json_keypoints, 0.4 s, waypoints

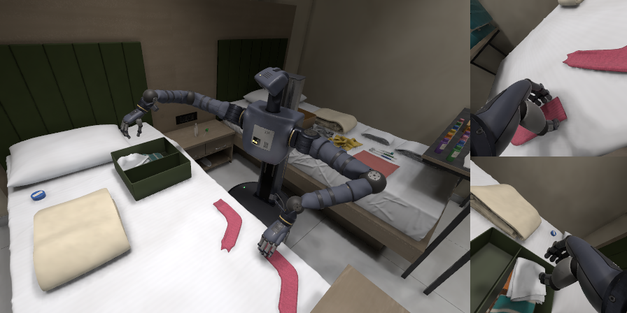R 540 -535 842, 11 -2 -99, 97 -22 11, 32, tips 15 23 124, 21 70 126, 4 70 125, -12 71 122, -27 73 109. L 488 292 605, 4 -1 -100, -98 21 -4, 44, tips 15 -18 124, 21 -76 126, 4 -76 125, -13 -77 122, -27 -79 109. Base. Camera 1055 478 1437, -68 -47 -56, -60 79 7
{"right": {"points": [527.2, -531.9, 961.4, 514.6, -529.2, 839.2, 565.4, -540.4, 845.0], "thumb": [15.3, 23.0, 124.3], "index": [21.3, 70.4, 125.5], "middle": [4.0, 70.4, 125.0], "ring": [-12.4, 70.7, 121.6], "little": [-27.3, 72.5, 109.4]}, "left": {"points": [483.0, 293.6, 724.5, 456.7, 299.2, 603.3, 519.0, 285.5, 606.0], "thumb": [14.8, -17.6, 124.4], "index": [21.0, -76.4, 125.5], "middle": [4.2, -76.4, 125.2], "ring": [-12.7, -76.7, 121.6], "little": [-27.2, -79.1, 109.1]}, "base": [0.0, 0.0, 0.000]}

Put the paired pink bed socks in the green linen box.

{"right": {"points": [527.2, -531.7, 961.1, 514.5, -529.2, 839.0, 565.4, -540.5, 844.7], "thumb": [15.1, 23.0, 124.2], "index": [21.1, 70.5, 125.1], "middle": [3.9, 70.9, 125.1], "ring": [-12.6, 71.2, 121.6], "little": [-27.0, 72.9, 109.0]}, "left": {"points": [482.2, 293.5, 713.1, 456.1, 299.0, 591.9, 518.2, 285.3, 594.6], "thumb": [14.9, -17.3, 124.4], "index": [21.0, -76.5, 125.5], "middle": [4.3, -76.4, 125.2], "ring": [-12.7, -76.8, 121.6], "little": [-27.2, -79.2, 109.1]}, "base": [0.1, 0.1, 0.000]}
